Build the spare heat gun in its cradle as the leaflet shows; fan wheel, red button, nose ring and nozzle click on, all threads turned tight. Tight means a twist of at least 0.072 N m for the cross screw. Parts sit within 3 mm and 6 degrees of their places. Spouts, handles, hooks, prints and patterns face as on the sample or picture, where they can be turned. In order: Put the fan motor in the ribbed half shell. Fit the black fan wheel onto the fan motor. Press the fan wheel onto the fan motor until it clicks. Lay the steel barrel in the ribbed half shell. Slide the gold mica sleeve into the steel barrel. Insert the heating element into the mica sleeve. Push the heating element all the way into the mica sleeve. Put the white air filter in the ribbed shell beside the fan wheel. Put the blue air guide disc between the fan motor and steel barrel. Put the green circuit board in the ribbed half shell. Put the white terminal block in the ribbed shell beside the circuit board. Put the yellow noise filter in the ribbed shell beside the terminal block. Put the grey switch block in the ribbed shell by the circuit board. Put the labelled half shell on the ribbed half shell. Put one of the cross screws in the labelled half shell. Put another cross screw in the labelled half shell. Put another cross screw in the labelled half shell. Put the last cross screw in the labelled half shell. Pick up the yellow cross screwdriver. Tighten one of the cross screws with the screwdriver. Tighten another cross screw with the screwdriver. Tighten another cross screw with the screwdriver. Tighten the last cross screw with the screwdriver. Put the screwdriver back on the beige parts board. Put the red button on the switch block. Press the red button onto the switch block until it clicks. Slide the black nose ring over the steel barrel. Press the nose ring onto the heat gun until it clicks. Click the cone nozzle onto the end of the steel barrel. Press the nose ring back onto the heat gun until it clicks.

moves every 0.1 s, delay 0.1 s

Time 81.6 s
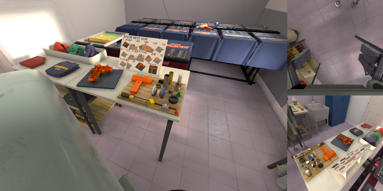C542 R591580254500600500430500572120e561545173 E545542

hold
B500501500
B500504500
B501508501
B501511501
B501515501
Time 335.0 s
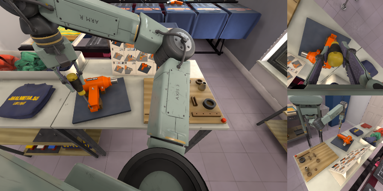C550 R438573326499600499427498431031e523544330 E520550

R500504500e503496498
R500505500e502499499
hold
hold
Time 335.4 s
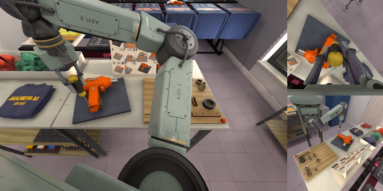C550 R438574326499600499431498428031e524542329 E520550

hold
R500504500500512500500
R499504500500527500500
R499504500500541500500
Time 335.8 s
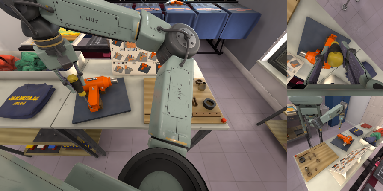C550 R438574326499600499422498437031e524541328 E520550

R498504500500552500500e504487493
R498504500500558500500e502493496
R498504500500560500500e500498499
R498504501500560500500e499502501
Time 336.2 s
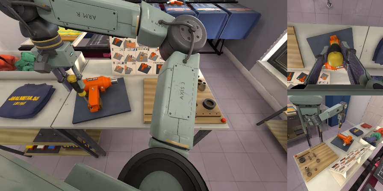C550 R437574326499600500400499509031e525536325 E520550

R498504502500559500500e498502501
R498504502500560500500e499501501
R498504502501560500500e498503502
R499504502501559500500e498503502
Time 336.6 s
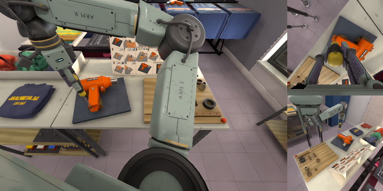C550 R436574326499600501444499583031e524535325 E520550

R499504503501559500500e499500500
R500504503501559500500e500501501
R500504503501560500500e500500500
R501504503501560500500e501500500
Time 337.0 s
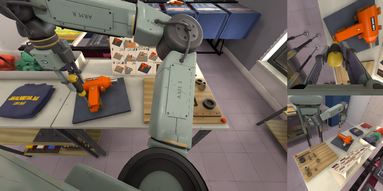C550 R436574327501600501528499596031e523535326 E520550

R501504502501559500500e501501500
R502504502501559500500e502500500
R502504502501559500500e502502501
R502504502501560500500e502501500
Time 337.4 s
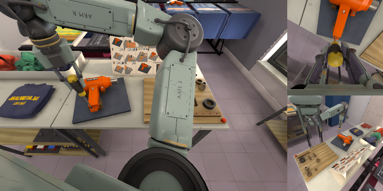C550 R436574327501600500591499540031e523535325 E520550

R502504501500559500500e503499499
R502504501500560500500e503502500
R502504500501557500500e502505502
R501504500500547499500e501505502
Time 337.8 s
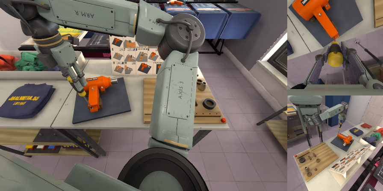C550 R437574328501600499590498456031e524535325 E520550

R501503500500534500500e501500500
R501501500500515500500
R500498500500499500500
R499496501500485500500
